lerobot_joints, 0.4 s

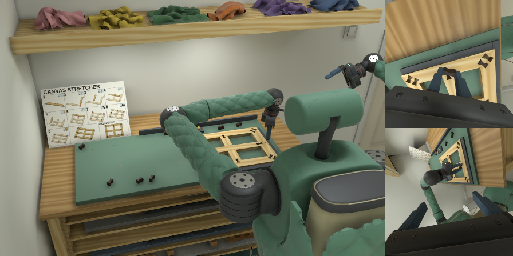R joints 83 83 -66 109 -34 75 -146, 631 -420 360, 3 86 -50, -10 -50 -86, 110. L joints 88 15 -89 101 87 -91 -34, 686 -157 104, 1 0 -100, -86 50 0, 29. Torso joints 581. Base. Camera -743 615 1168, 81 -22 -55, -25 -97 0
{"right_j1.pos": 83.0, "right_j2.pos": 83.3, "right_j3.pos": -66.4, "right_j4.pos": 109.5, "right_j5.pos": -33.8, "right_j6.pos": 74.7, "right_j7.pos": -146.2, "right_grip.pos": 100, "left_j1.pos": 87.9, "left_j2.pos": 14.7, "left_j3.pos": -88.8, "left_j4.pos": 100.7, "left_j5.pos": 87.2, "left_j6.pos": -90.9, "left_j7.pos": -34.2, "left_grip.pos": 26, "t1.pos": 580.7, "forward.pos": 0.0, "left.pos": 0.0, "turn_left.pos": 0.0}

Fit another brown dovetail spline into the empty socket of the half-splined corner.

{"right_j1.pos": 82.9, "right_j2.pos": 83.3, "right_j3.pos": -66.5, "right_j4.pos": 109.4, "right_j5.pos": -33.8, "right_j6.pos": 74.6, "right_j7.pos": -146.4, "right_grip.pos": 100, "left_j1.pos": 87.5, "left_j2.pos": 16.0, "left_j3.pos": -89.4, "left_j4.pos": 112.4, "left_j5.pos": 87.5, "left_j6.pos": -90.9, "left_j7.pos": -37.9, "left_grip.pos": 16, "t1.pos": 581.8, "forward.pos": 0.0, "left.pos": 0.0, "turn_left.pos": 0.0}
